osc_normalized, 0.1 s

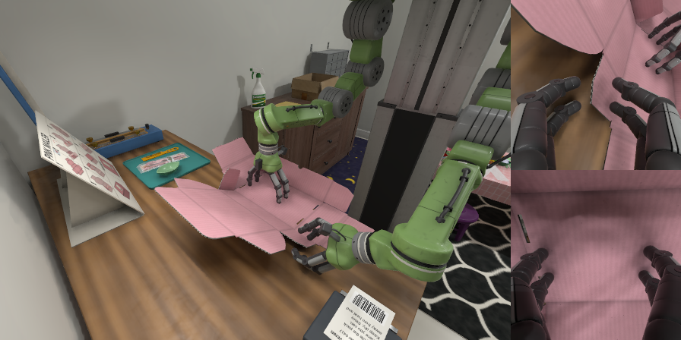R 497 -260 796, 0 0 -100, 1 100 0, 120, tips 19 -68 146, 18 68 146, -18 68 146, -18 -68 146. L 626 -22 816, 2 -80 -59, -87 -31 39, 39, tips 18 28 147, 18 -27 146, -18 -28 147, -18 27 146. Base. Camera 989 162 1287, -60 -59 -54, -69 72 -1

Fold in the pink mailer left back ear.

[0.001, -0.003, -0.001, 0.000, 0.000, 0.000, -0.88, 0.000, 0.000, 0.000, 0.000, 0.000, 0.000, 0.000, 0.000, 0.000, 0.000, 0.000, 0.000, -0.046, -0.022, 0.042, 0.000, -0.013, 0.001, 0.37, 0.000, 0.000, 0.000, 0.000, 0.000, 0.000, 0.000, 0.000, 0.000, 0.000, 0.000, 0.000, 0.000, 0.000, 0.000]
